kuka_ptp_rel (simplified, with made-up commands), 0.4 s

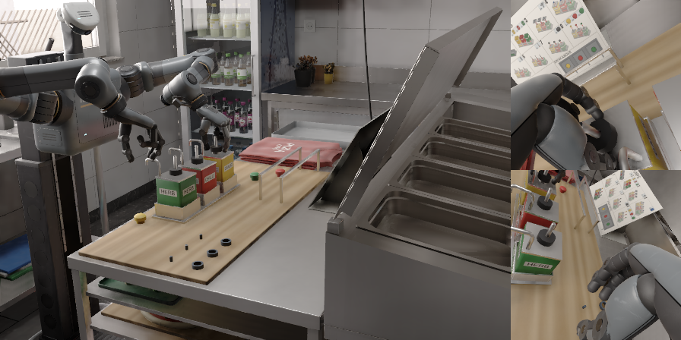R joints 81 104 -67 111 128 -63 -31, 526 -318 245, 1 0 -100, 59 81 0, 36, tips 17 21 124, 26 73 125, 6 73 125, -13 40 66. L joints 85 70 -80 137 58 -85 101, 509 98 157, -1 0 -100, -98 -20 1, 27, tips 17 -16 124, 26 -76 125, 6 -44 74, -13 -40 67. Torso joints 635. Base. Camera 1390 -1450 649, -41 86 -31, 90 43 -2

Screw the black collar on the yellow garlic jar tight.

R: PTP_REL {A1 -0.07, A2 -0.08, A3 -0.05, A4 -0.24, A5 0.08, A6 -0.03, A7 -0.21}
R: GRIP(36.5)
L: PTP_REL {A1 0.21, A2 -1.13, A3 -0.07, A4 -0.53, A5 0.08, A6 -1.77, A7 2.03}
L: GRIP(28.0)
